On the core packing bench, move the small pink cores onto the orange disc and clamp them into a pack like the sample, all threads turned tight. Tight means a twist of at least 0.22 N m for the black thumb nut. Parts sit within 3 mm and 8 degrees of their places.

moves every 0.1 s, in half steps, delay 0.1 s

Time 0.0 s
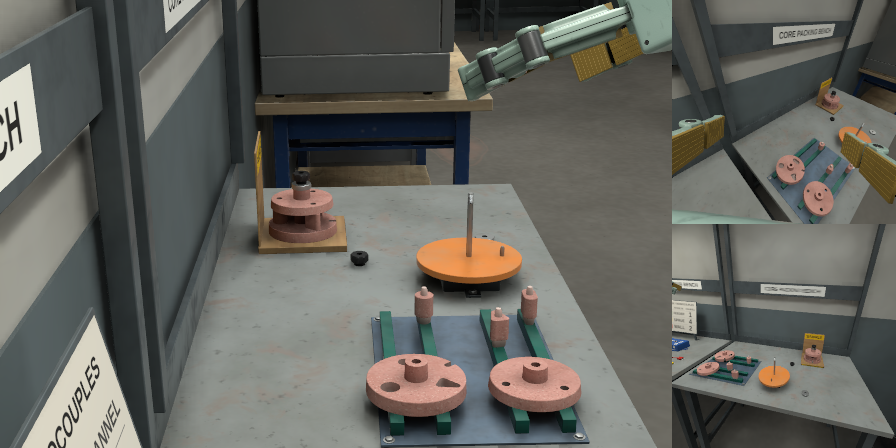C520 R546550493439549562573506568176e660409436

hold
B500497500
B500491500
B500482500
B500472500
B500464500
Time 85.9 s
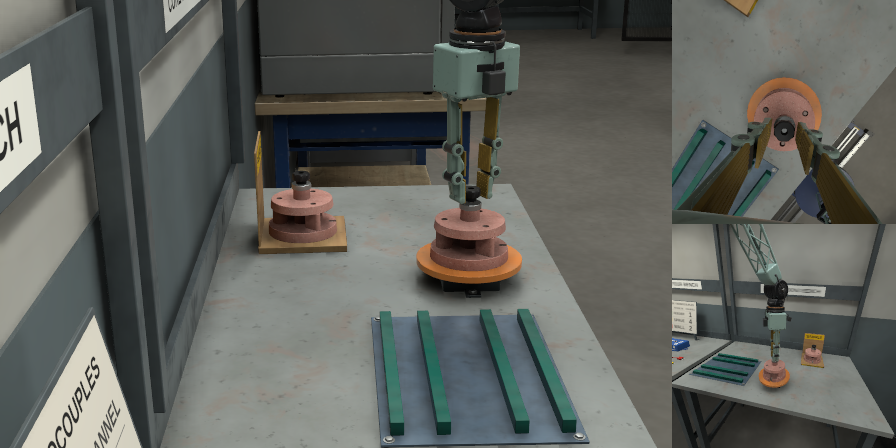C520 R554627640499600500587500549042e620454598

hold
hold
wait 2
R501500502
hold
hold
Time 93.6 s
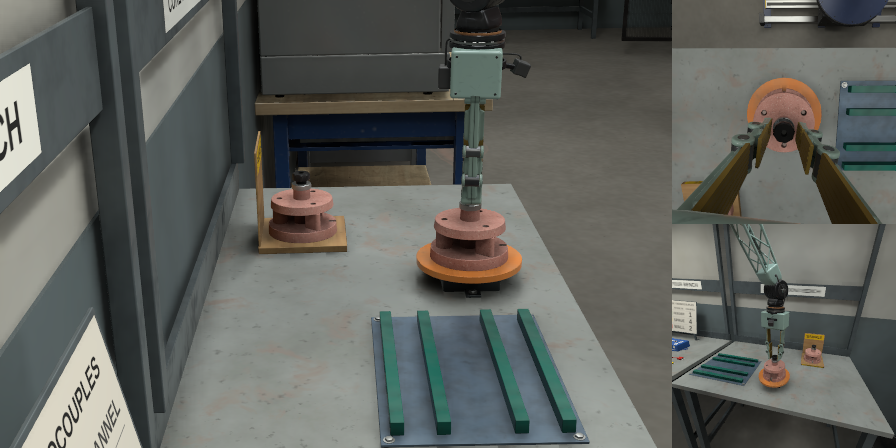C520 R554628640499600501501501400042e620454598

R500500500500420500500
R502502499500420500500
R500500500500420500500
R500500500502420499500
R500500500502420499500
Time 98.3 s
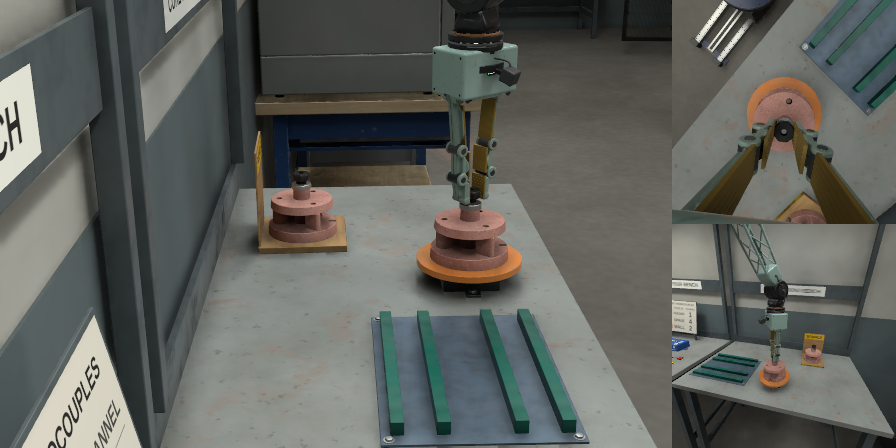C520 R554628640500600501410500457030e619454598

R502500499499580503500
R502500499499580503500
R502500499499580503500
R502500499499580503500
R502500499499580503500
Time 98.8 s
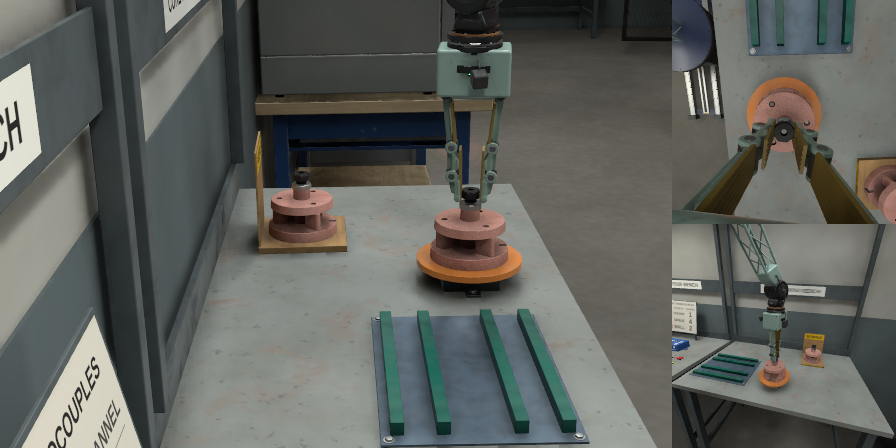C520 R554628640500600501405500531030e619454598

R502500499499580503500
R502500499499580503500
R502500499499580503500
R502500499499580503500
R502500499501580502500
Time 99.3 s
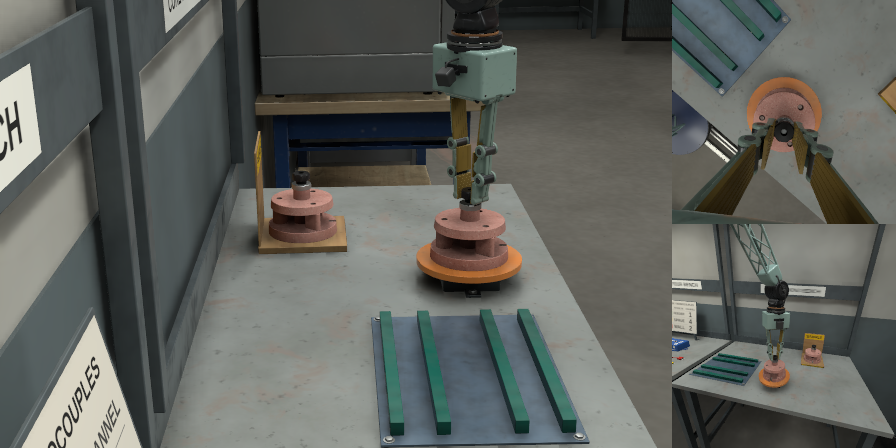C520 R554628640500600500453500588030e619455598

R502500499501580502500
R500500500501582502500
R500500500501568502500
R500500500501544502512
R500500500501522502500
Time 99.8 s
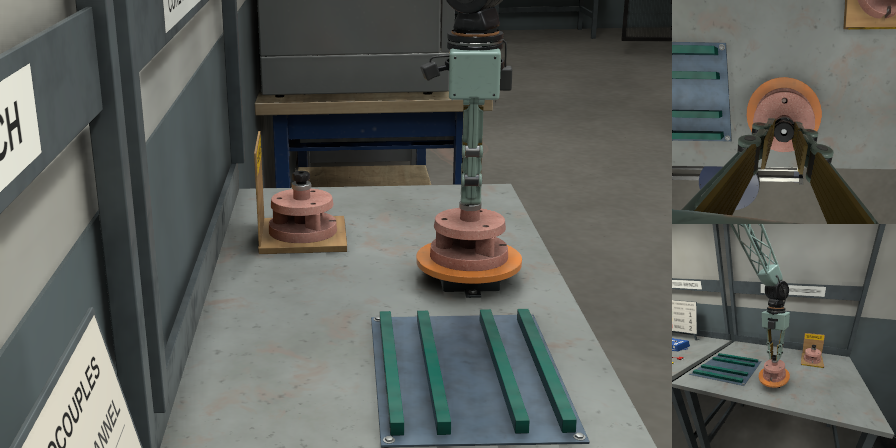C520 R554628640500600500517500599030e619455599

hold
hold
hold
R500500500501478502500
R500500500500446500500
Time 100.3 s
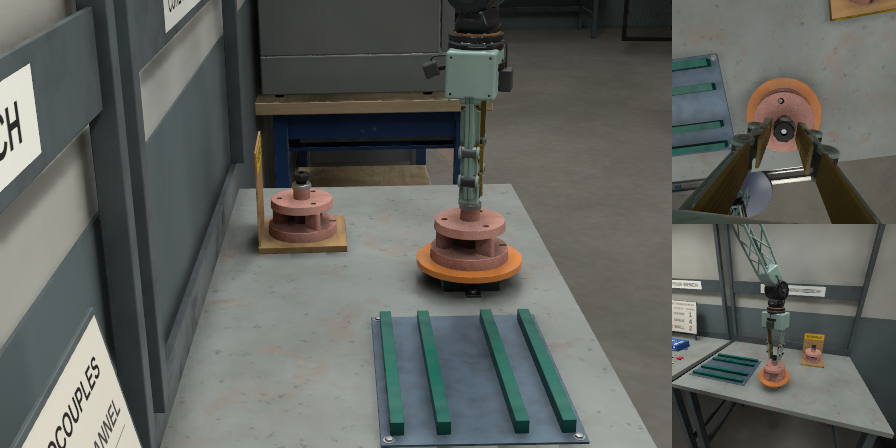C520 R554628640500600500526500596042e619454598

R500498500502426499500
R500500500502418499500
R500500500500418500500
R500500500500420500500
R500500500500420500500
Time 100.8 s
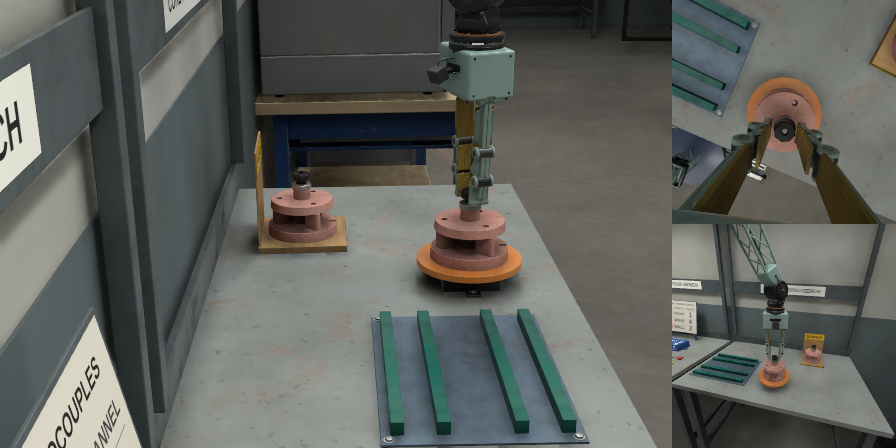C520 R554628640499600501455499589042e620454598

R500500500500420500500
R498500501500420500500
R500500500500420500500
R500500500502420499500
R500500500502420499500
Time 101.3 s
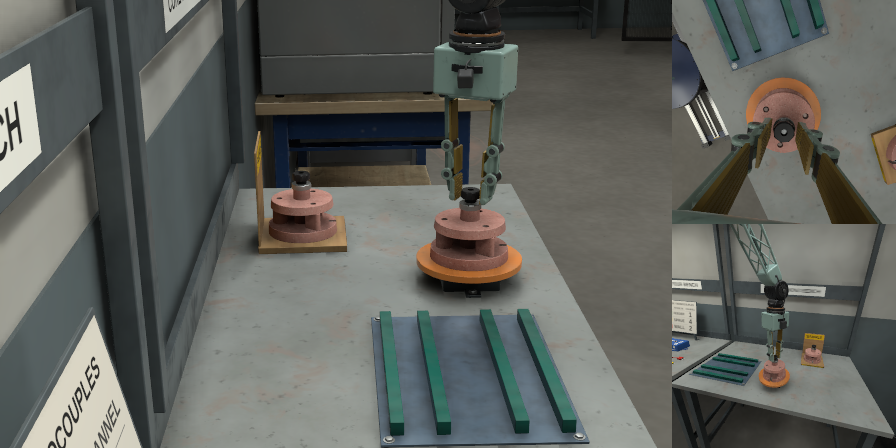C520 R554628640499600500408499540042e620454598

R500500500500420500500
R500500500500420500500
R500500500500420500500
R500500500500420500500
R501500502502420499500
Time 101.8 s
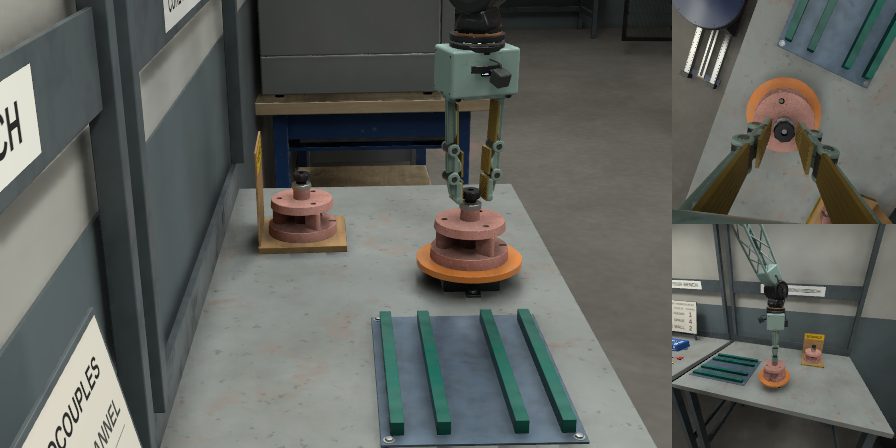C520 R554628640499600500409499458042e620454598

R500500500502420499500
R499500498500420500500
R500500500500420500500
R501500502500420500500
R500500500502420499500
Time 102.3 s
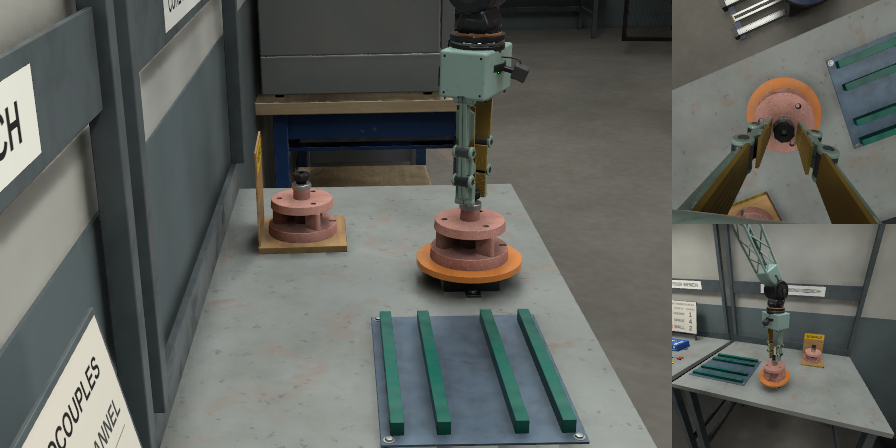C520 R554628640499600500457500410042e620454598

R500500500502420499500
R499498498500420500500
R500500500500418500500
R501500502502420499500
R500500500502420499500
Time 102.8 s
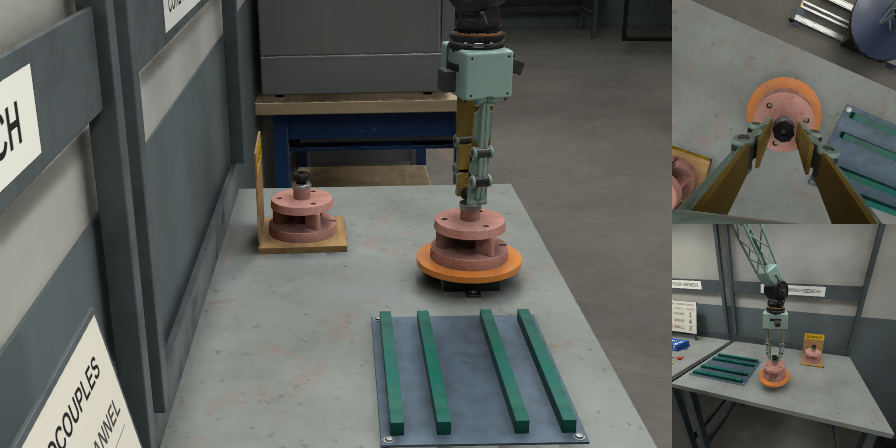C520 R554628640499600500540501408042e620454598

R499500498500420500500
R500500500500420500500
R500500500500420500500
R500500500500420500500
R500500500502420499500
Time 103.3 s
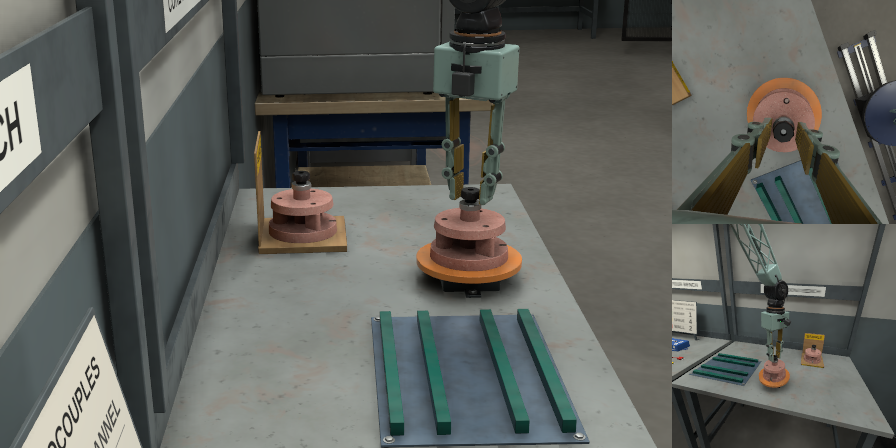C520 R554628640499600500593501462042e620454598

R500500500502420499500
R500500500500420500500
R501500502500420500500
R500500500500434500500
R499500498500456500500
